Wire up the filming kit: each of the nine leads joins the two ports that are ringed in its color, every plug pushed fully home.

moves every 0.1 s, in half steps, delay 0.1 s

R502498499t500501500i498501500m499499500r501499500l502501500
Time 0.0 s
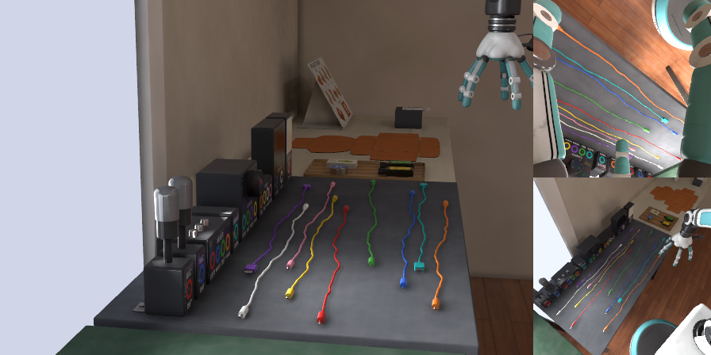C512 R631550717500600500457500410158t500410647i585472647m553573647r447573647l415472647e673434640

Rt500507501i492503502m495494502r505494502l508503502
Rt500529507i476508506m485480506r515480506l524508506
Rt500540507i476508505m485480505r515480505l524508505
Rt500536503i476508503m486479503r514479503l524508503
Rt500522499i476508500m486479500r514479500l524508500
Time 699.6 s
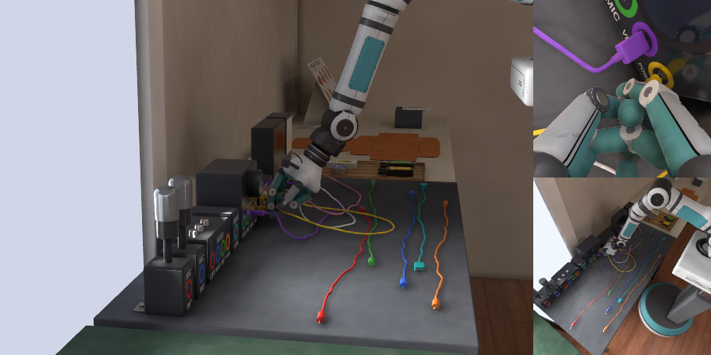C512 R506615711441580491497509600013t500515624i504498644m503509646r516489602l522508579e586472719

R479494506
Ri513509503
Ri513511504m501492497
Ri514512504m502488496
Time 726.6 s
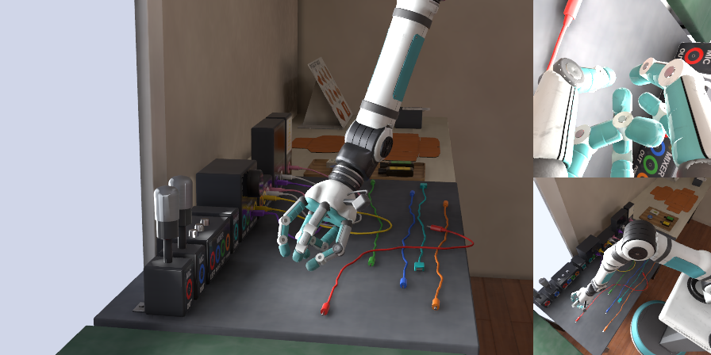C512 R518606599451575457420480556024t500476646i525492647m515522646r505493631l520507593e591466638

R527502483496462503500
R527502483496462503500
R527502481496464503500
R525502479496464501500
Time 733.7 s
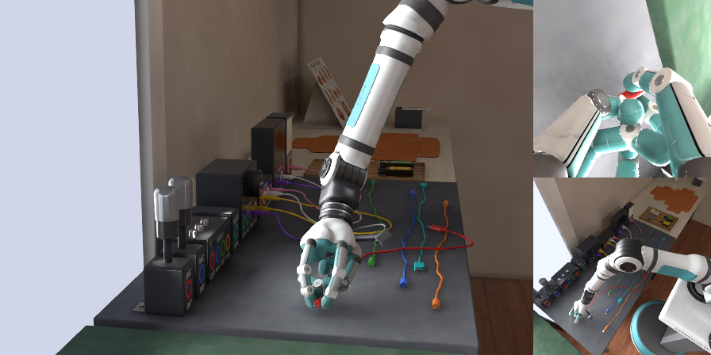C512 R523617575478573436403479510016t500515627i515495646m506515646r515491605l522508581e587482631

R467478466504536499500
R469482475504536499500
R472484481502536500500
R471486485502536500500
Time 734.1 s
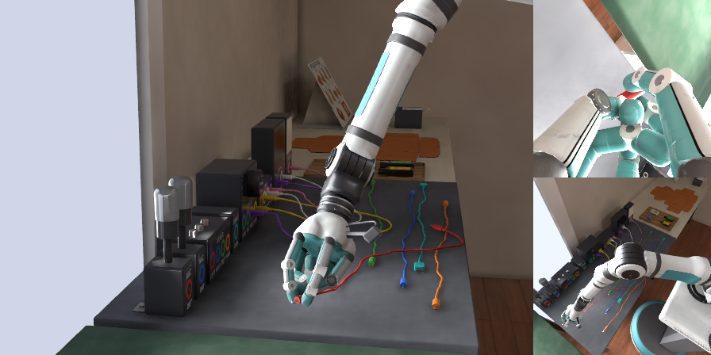C512 R516613568464576446408480534017t500516626i515495646m506515646r515491605l522508581e590479624

R474490491502536500500
R477492494502536500500
R480494500502534500500
R484494503502528500500
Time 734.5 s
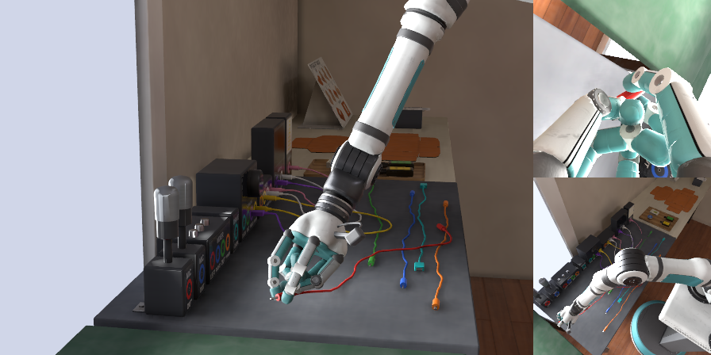C512 R510611567452577457419480554017t500516627i515495646m506515646r515491605l522508581e592479621

R489496504500522500500
R491496504500520500500
R491498506500518500500
R491498506500518500500
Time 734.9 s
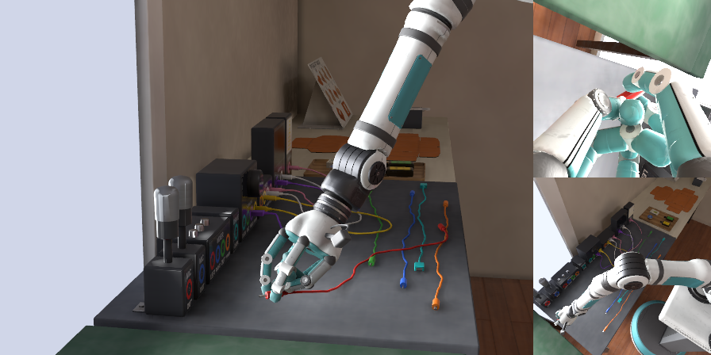C512 R507611567446577467429480568017t500516627i515495646m506515646r515491605l522509581e594480618

R491498508500518498500
R493496507500516498500
R493498507500516500500
R491498508502518500500
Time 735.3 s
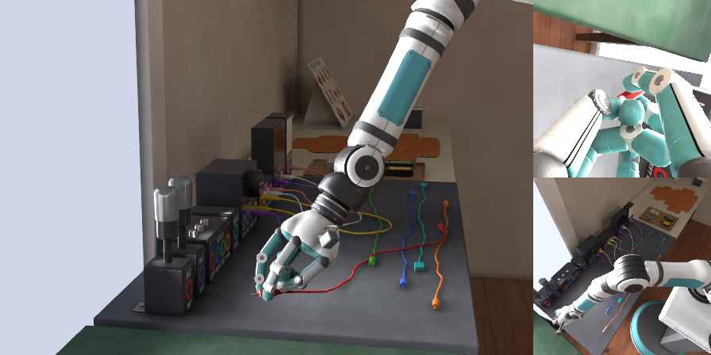C512 R504611568443578474439481577017t500516626i515495646m506515646r515491604l522508581e594481616

R491498508502518500500
R491498508500518498500
R492498510500518498500
R490498510502518498500
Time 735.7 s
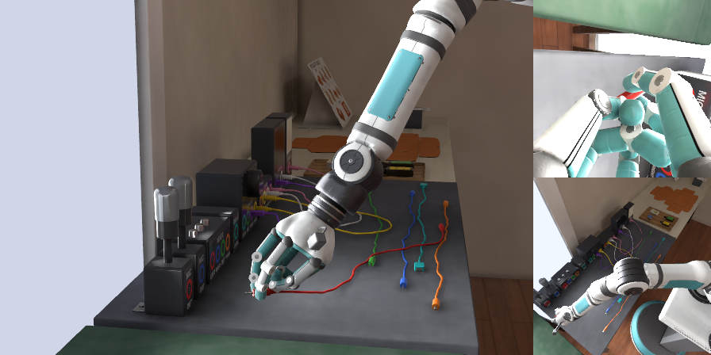C512 R502611570441579482450481584017t500516626i515495646m506515646r515491604l522508581e595483615

R488500510502520498500
R484500511501522496500
R480500512501524494500
R474500513500526492500
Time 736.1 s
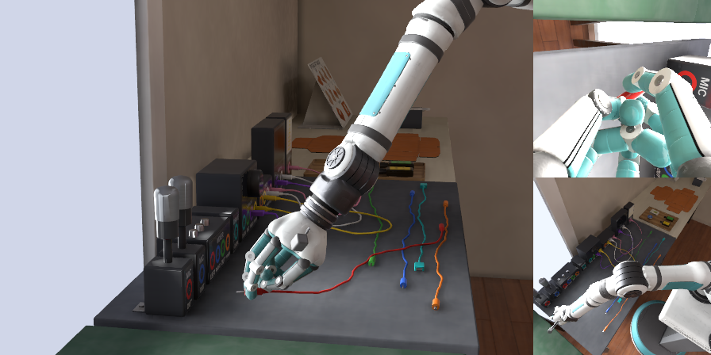C512 R498612571441580491461481590017t500516626i515495646m506515646r515491604l522508580e594486614

R470502514500528492500
R464500515500528490500
R462502515498528488500
R468500514498524490500
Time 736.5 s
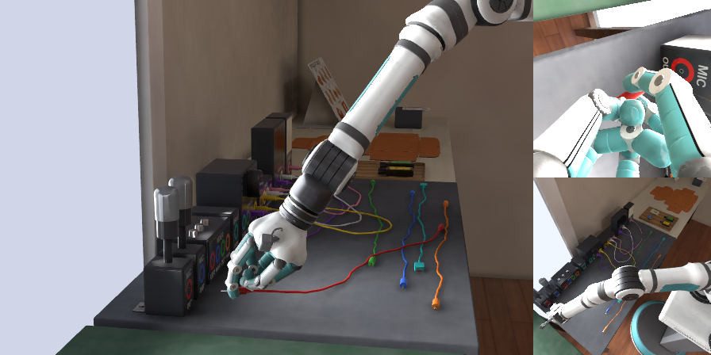C512 R491613574446584503478483596017t500516626i514495646m506515646r515491604l522508580e593495614

R478500510499518492500
R489498506499510496500
hold
hold
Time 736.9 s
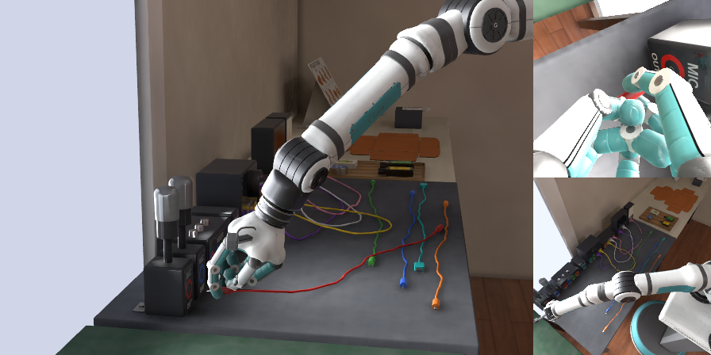C512 R486613577452587509491485598018t500516626i514495646m506515646r515491604l522508580e592505615

hold
hold
R494498503500502502500
R487500505501502506500
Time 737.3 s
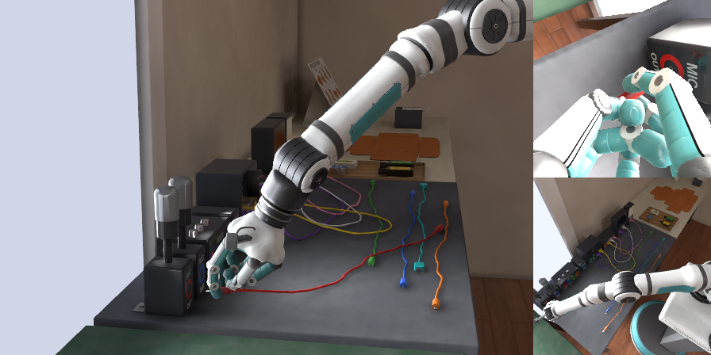C512 R486613577452587509491485598018t500516626i514495646m506515646r515491604l522508580e592505615

R483500505501500508500
R482498503501500506500
R487498505501502504500
R491498504
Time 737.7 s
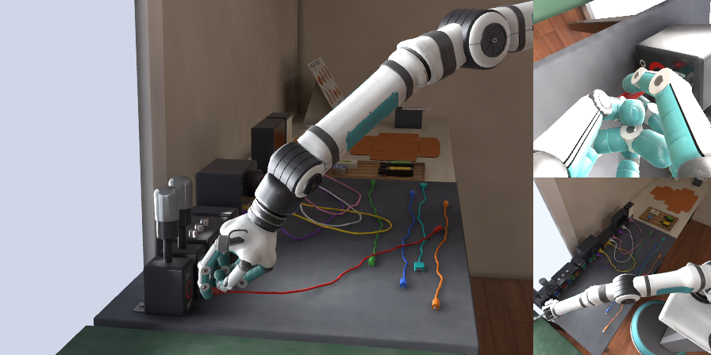C512 R481614577449585511492483598018t500517625i514495645m506515646r515490604l522508580e592511615

R494496503
R497496505
R498494502
R500494502
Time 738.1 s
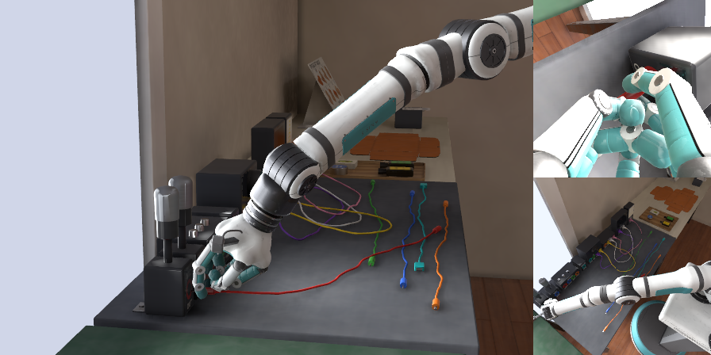C512 R479614578448585511493483598018t500517625i514495645m506515646r516490603l522508580e592516616

R501496504
R501498506
R499498504
hold
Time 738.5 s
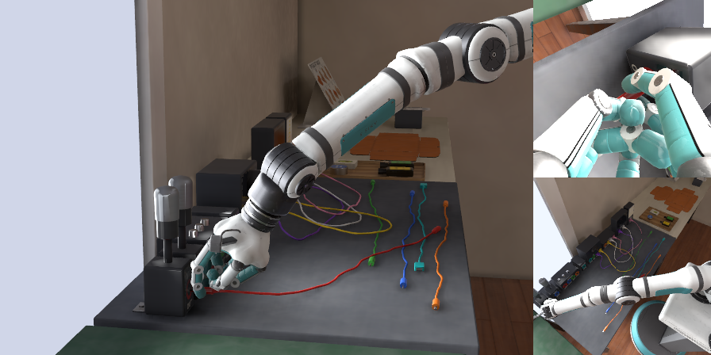C512 R479614578448585511493483598018t500517625i513495645m505515646r516490603l522508580e592517617

R498496502
R501496504
hold
hold
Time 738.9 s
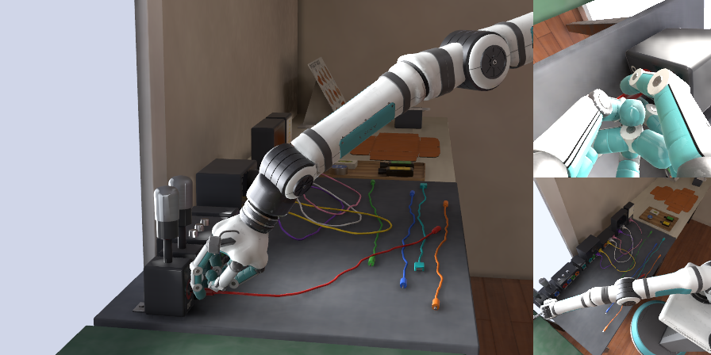C512 R478614578448585511493483598018t500517625i512495644m503515646r516490603l522508580e593521617

hold
hold
R510496500
R520496498
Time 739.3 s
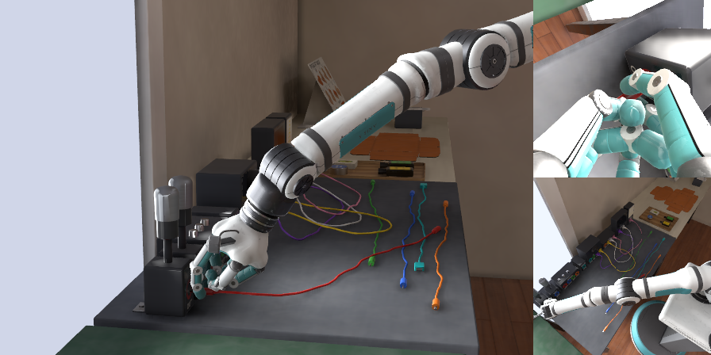C512 R478614578448585511493483598018t500517625i512495644m504515646r516490603l522508579e593520617

R526494497
R528494499
R528496499
R526498497
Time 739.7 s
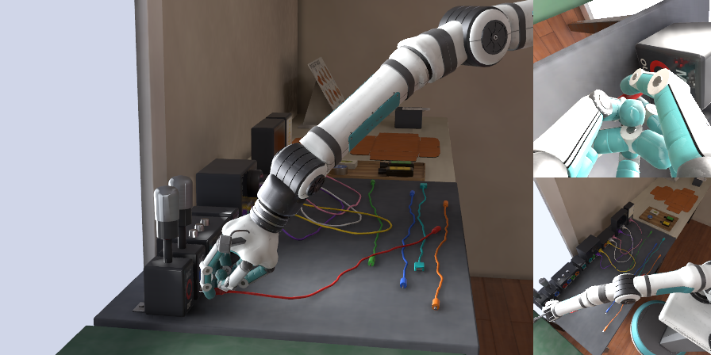C512 R483614577448585511493483598018t500517625i512495644m504515646r516490603l522508579e592508615

R518498499
hold
hold
hold
R494496503
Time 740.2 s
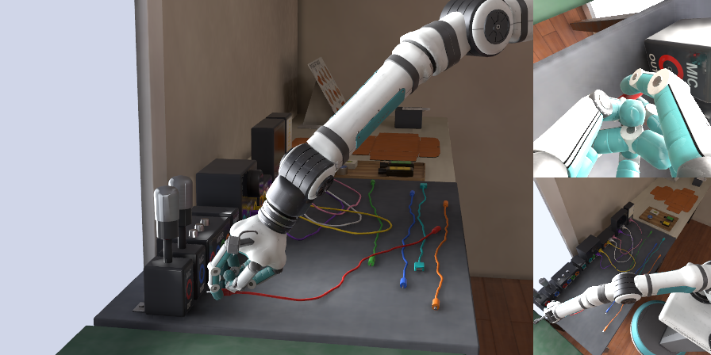C512 R485614576448585511493483598018t500517625i512495644m504515646r516490603l522508579e592506614

R485494505502502502500
R481494506503502504500
R483494505501502504500
R487494505
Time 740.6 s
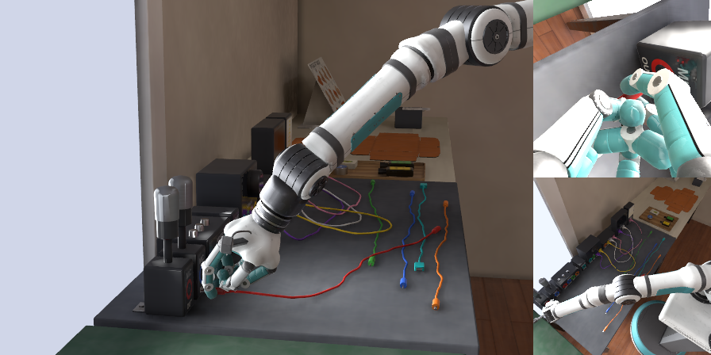C512 R482614577447584512494482598019t500517624i512495644m504515646r516490603l523508579e592511615

R491496504
R494496503
R497498505
R498494502
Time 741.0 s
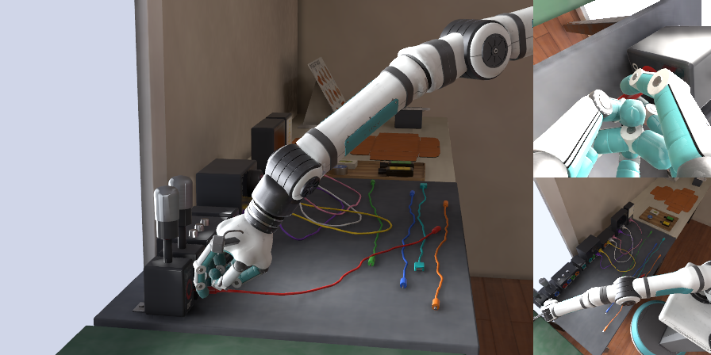C512 R479613577447584513495482598019t500517624i512495644m504515646r516490602l523508579e593517616

R500496502
R501496504
R499498506
R499496504
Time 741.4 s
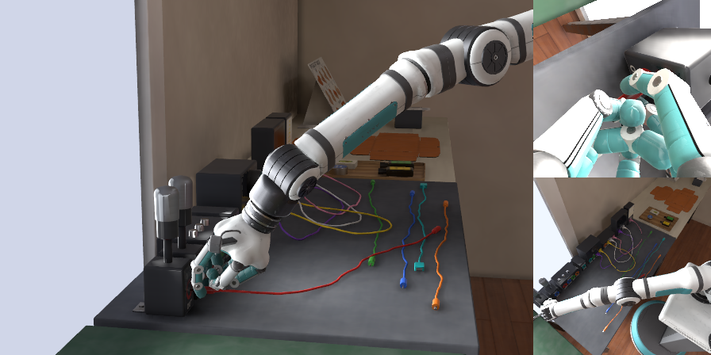C512 R478613577447584513495482598019t500518625i512495644m504515646r516490602l523508579e593519616

R499496504
hold
hold
hold
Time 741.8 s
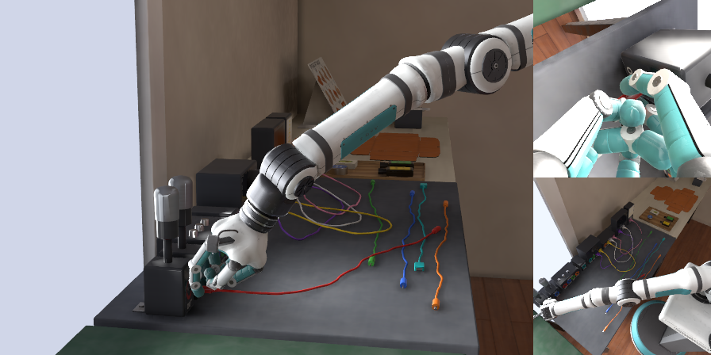C512 R477613578447584513495482598019t500518624i511495644m504515646r516490602l523508579e593522617

R499496504
R497496505e516562511
R499496506e512548508
hold
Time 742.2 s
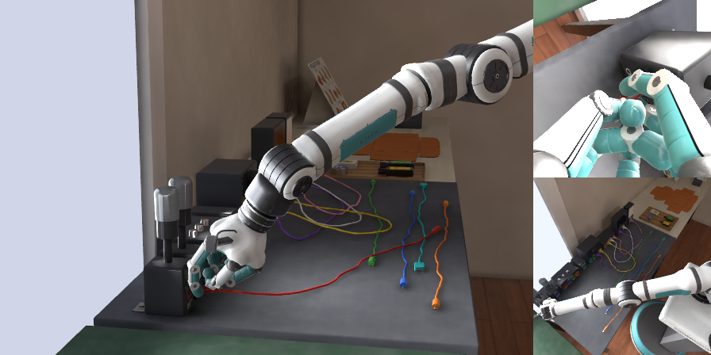C512 R477613578447584513495482598019t500518624i510495643m503515646r516490602l523508579e595530618

hold
hold
hold
R499494506500500502500e498486500
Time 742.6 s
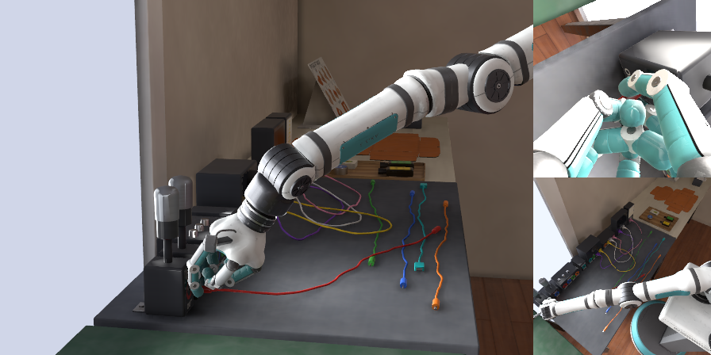C512 R477613578447584513495482598019t500518624i510495643m502515646r516490602l523508579e595531618

R497494507501500504500e496474499
R495492505501500506500e500488500
R495492505501500506500e507512503
hold
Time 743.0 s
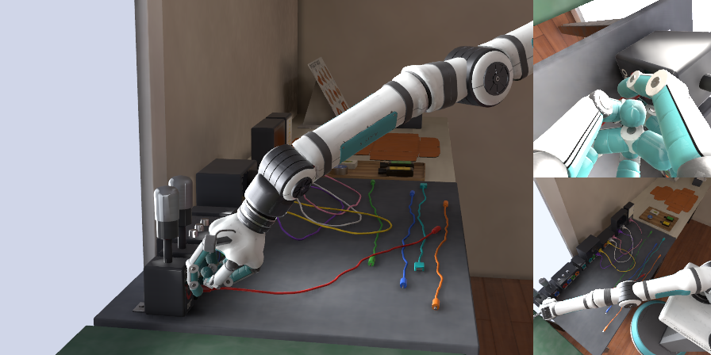C512 R476613578445582513495481598019t500518624i508495642m502516645r517490602l523508578e594528617

hold
hold
R503494504e495470497
R509492502e488444490
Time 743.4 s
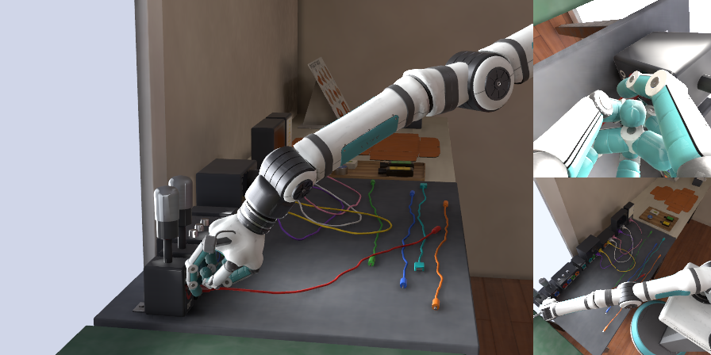C512 R475613578444582514496481598019t500518624i508495642m501515645r517490602l523508578e594527617

Re493456495
hold
R505494503
hold
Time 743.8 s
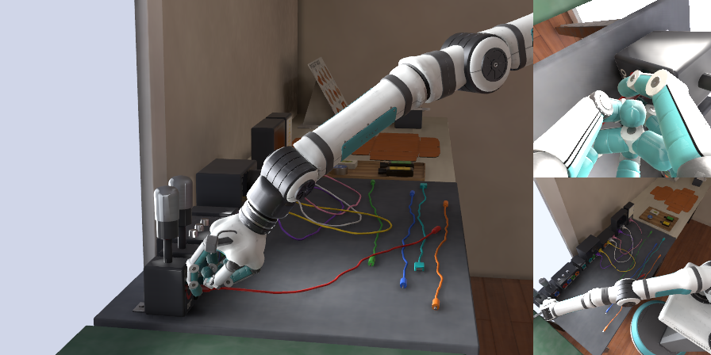C512 R476613578444582514495481598020t500518624i509495643m502515646r517490602l523508578e593521616

hold
Ri510497500m506508500
hold
Ri510497500m506508500
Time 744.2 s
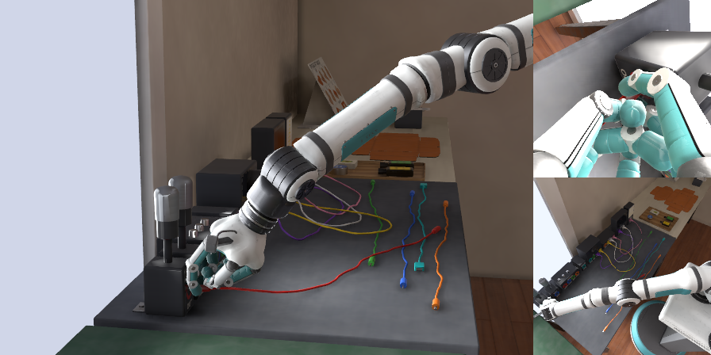C512 R476613578444582514496481598022t500518623i512494642m504518645r517490601l523508578e593522616

Ri510497499m506508499
Ri510497499m506508499
Ri510498499m508509500
Ri510499499m509511503
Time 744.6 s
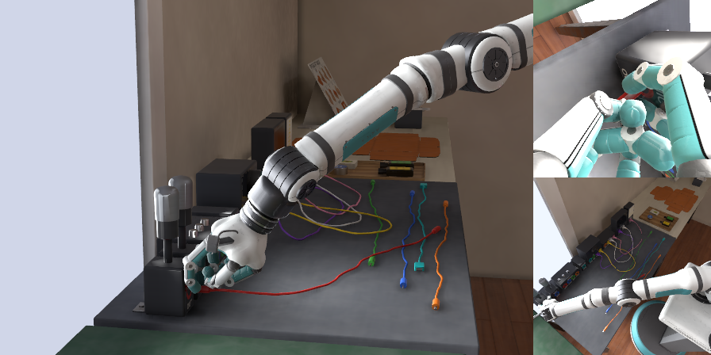C512 R476613578444582514496481598027t500518623i517491638m508525643r517489601l523508578e593521616

Ri513499501m510511506
Ri517498504m507504505
Ri521497508m505499504
hold
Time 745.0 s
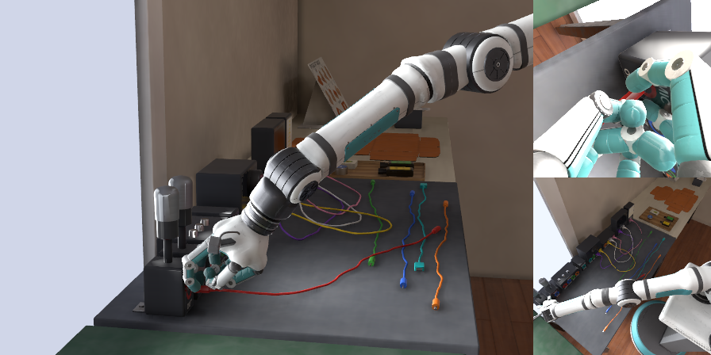C512 R477613577443581514496480598030t500519623i522490637m511529646r517489601l523508578e593521616

Ri505499505m498495499
R497494507i506501505m496493498
R510496510497496496500i505505505m496493497
R525498514497494494500i509508505
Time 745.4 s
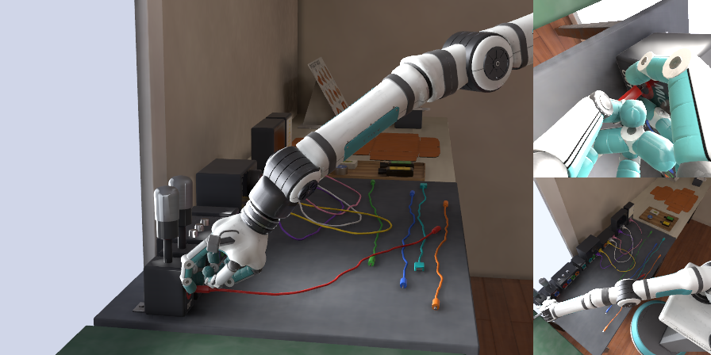C512 R476613577443581513495481598026t500519623i524486641m508523645r517489601l523508578e593521616

R533498514497492493500i508511503m501501500
R535504512498492490500i505511498m502504501
R530510507498492490500i497501499m505503502
R523514502499490492500i494496501m506500502
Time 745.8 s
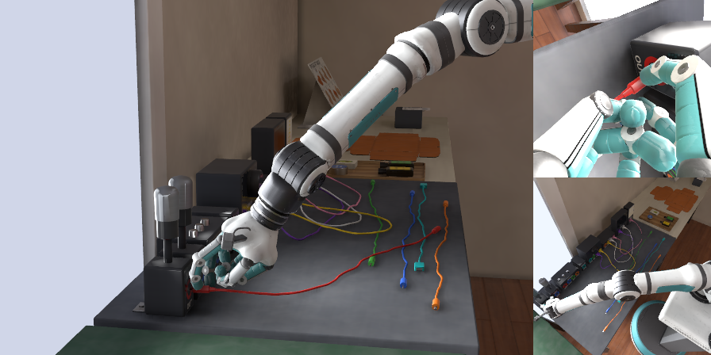C512 R482614579447584508488483598026t500519623i533498644m508523645r517489601l523508578e591506616

R514512501i487490501
Ri485488501
Ri485491498
Ri498501500m501500500
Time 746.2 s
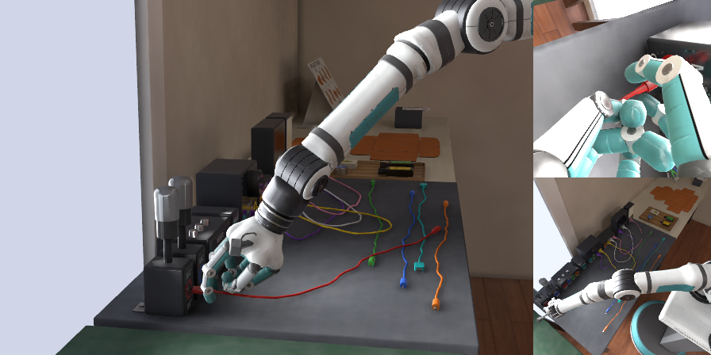C512 R484616579449586506484484597027t500519623i518484645m514522647r517489601l523508578e591505617

Ri505507501
Ri508507501m501499500
Ri506504501m501499500
R504496501
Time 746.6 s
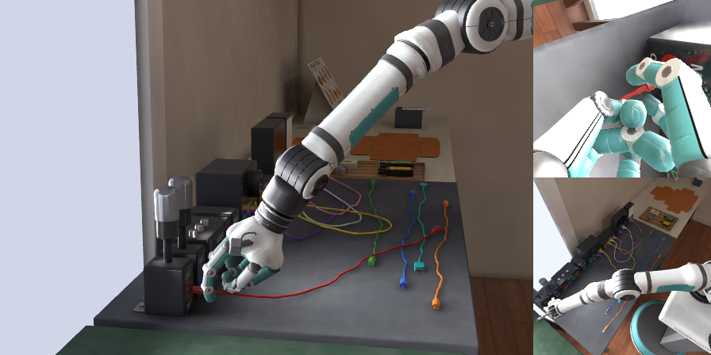C512 R484616579449586506484484597028t500519622i523490646m515522647r517489601l523508578e591505617

hold
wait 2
Ri490504500m494491500
hold
Ri490504500m494492500
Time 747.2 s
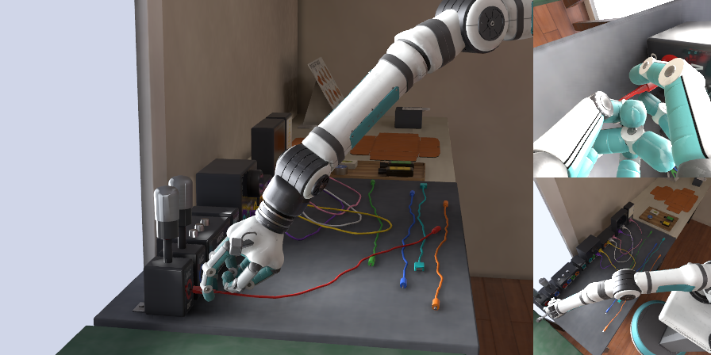C512 R484616579449586506484484597027t500519622i524492647m514520647r517489601l523508578e591504616

Ri490504499m493491498
Ri490504499m493490497
Ri491504498
Ri490505498
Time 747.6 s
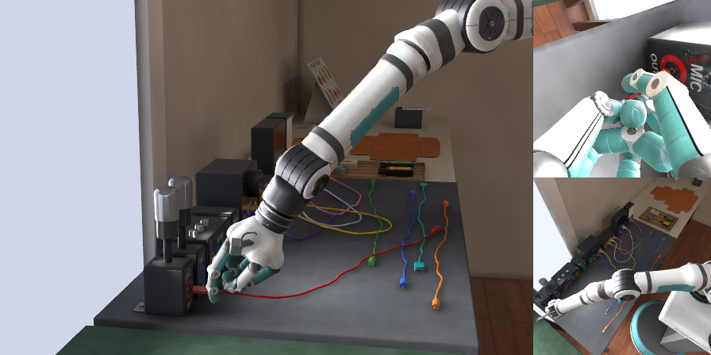C512 R484616579449586506484484597017t500519622i512495647m506509646r517489601l523508578e591504616

Ri491505496
Ri494504496
Ri496503496
hold
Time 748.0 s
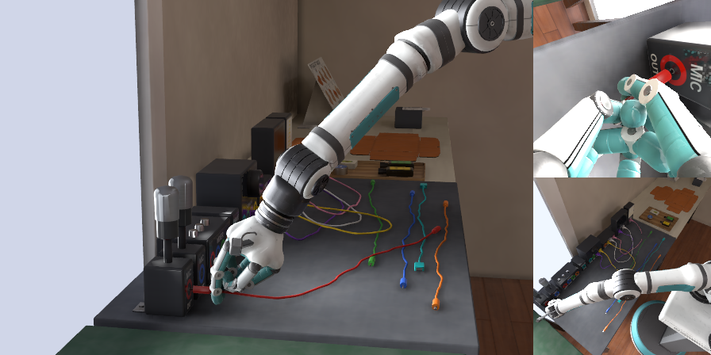C512 R484616579449586506484484597016t500519622i507496647m503507645r517489600l523508577e591504617

hold
R497492496
R491488494
R487490494
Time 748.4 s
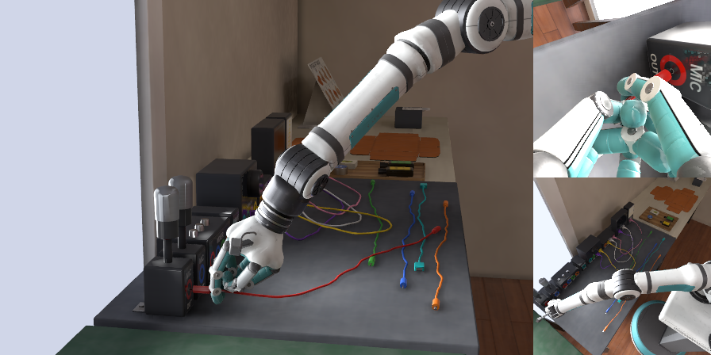C512 R484615578449586506484484597016t500519622i507495646m503507645r517489600l523508577e591506616

R487492498
R488492502
R489492504m501496499
R491494504m503493499
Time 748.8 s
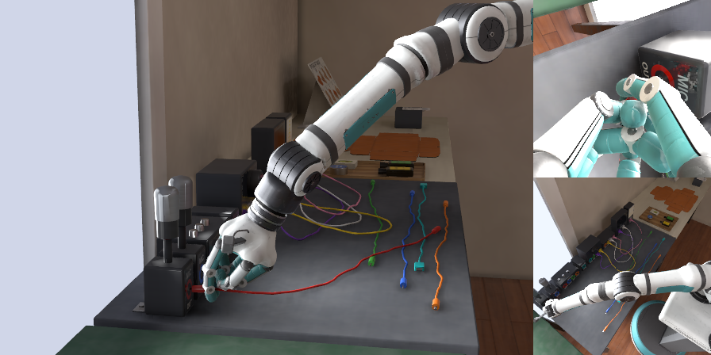C512 R481615578449586506484484597015t500520622i506495645m501506644r517489600l523508577e591510617

Rm504491499
Rm506489499
Rm508488498
Rm510487497
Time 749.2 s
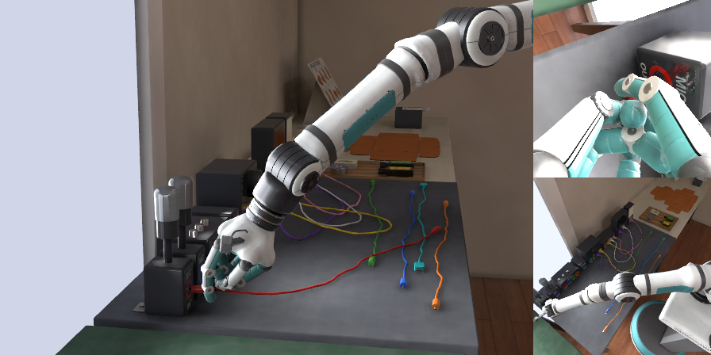C512 R481615578449586506484483597014t500519621i506494646m501505645r517489600l523508577e591511617

Rm510487496
Rm510488495
Rm511489495
R494492501m512491497
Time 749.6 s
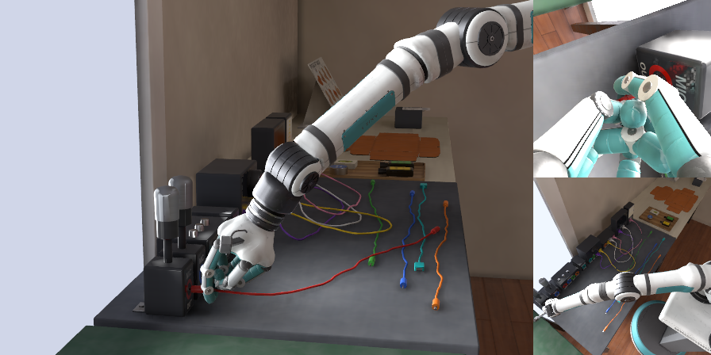C512 R481615578449586506484483597013t500520621i506492646m501502643r517489600l523508577e591511617

R490492502m513493499
R486492503m514494501
R482490503m516496504
R482490503m516495504
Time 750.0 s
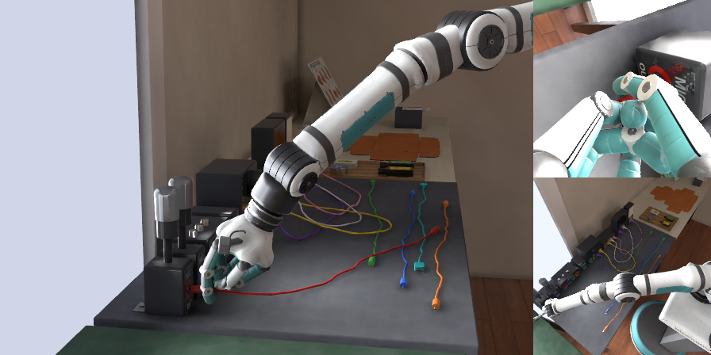C512 R480615578449586506484483597012t500520621i505491645m501501641r518489600l523508577e591513617

hold
Rm518497505
Rm520500506
Rm521502507
